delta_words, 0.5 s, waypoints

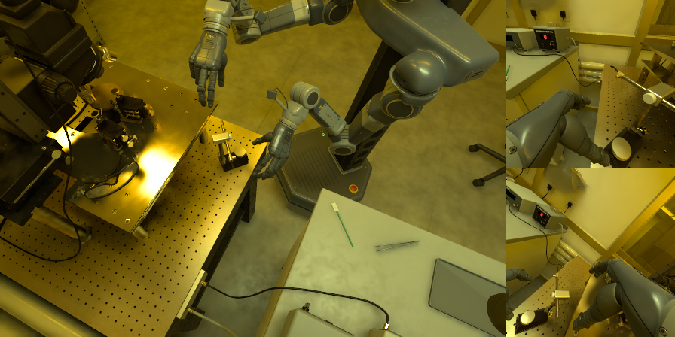R -90 580 526, -6 95 -32, -26 -32 -91, 92, tips 15 -7 125, 24 100 125, 6 100 125, -10 40 66, -22 39 59. L 24 791 449, -64 77 -8, -5 7 100, 96, tips 15 12 123, 21 -105 125, 4 -107 125, -12 -107 122, -28 -104 102. Camera 1665, 2 89 46, 100 -2 0

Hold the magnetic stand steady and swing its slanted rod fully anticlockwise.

R left 2 up 3 away 5 tipnear 1 open 1t500500500i500500500m499500500r500500500l500500501 L right 43 up 17 near 31 ccw 4 tipleft 6t500500500i500498500m500500500r500500500l500501500
